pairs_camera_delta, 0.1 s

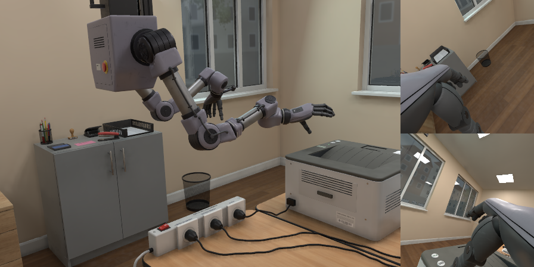R 486 -50 1498, 81 50 32, 59 -70 -40, 96, tips 15 -12 123, 26 104 125, 5 106 125, -16 106 122, -40 102 103. L 88 -89 1942, 12 96 24, 40 18 -90, 96, tips 15 12 123, 26 -105 124, 5 -106 125, -16 -106 122, -40 -102 103. Base. Camera 610, -5 -98 -21

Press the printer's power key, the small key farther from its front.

done
